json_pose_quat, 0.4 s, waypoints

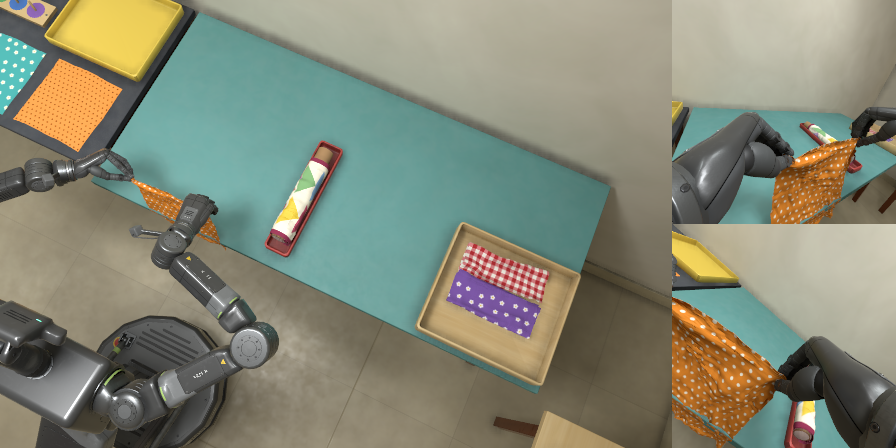R 557 -103 206, 28 5 -96, 95 14 28, 0, tips 14 39 125, 20 51 126, 4 49 125, -12 47 121, -27 49 109. L 555 126 205, 8 -85 -52, -95 9 -29, 0, tips 12 -41 124, 21 -50 125, 3 -49 127, -13 -47 122, -28 -49 109. Base. Camera 302 -620 1626, 25 11 -96, 43 -90 1
{"right": {"position": [0.557, -0.103, 0.206], "rotation": [0.091, 0.645, 0.751, 0.109], "gripper": 0.000, "thumb": [0.014, 0.039, 0.125], "index": [0.020, 0.051, 0.126], "middle": [0.004, 0.049, 0.125], "ring": [-0.012, 0.047, 0.121], "little": [-0.027, 0.049, 0.109]}, "left": {"position": [0.555, 0.126, 0.205], "rotation": [0.260, 0.533, -0.691, 0.414], "gripper": 0.000, "thumb": [0.012, -0.041, 0.124], "index": [0.021, -0.050, 0.125], "middle": [0.003, -0.049, 0.127], "ring": [-0.013, -0.047, 0.122], "little": [-0.028, -0.049, 0.109]}, "base": [0.000, 0.000, 0.000]}

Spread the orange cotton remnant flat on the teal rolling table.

{"right": {"position": [0.610, -0.103, 0.190], "rotation": [0.088, 0.645, 0.751, 0.109], "thumb": [0.016, 0.055, 0.120], "index": [0.020, 0.042, 0.123], "middle": [0.004, 0.045, 0.124], "little": [-0.028, 0.049, 0.109]}, "left": {"position": [0.608, 0.127, 0.189], "rotation": [0.259, 0.536, -0.689, 0.413], "thumb": [0.016, -0.055, 0.120], "index": [0.020, -0.041, 0.122], "middle": [0.004, -0.043, 0.124]}, "base": [0.000, -0.001, 0.000]}
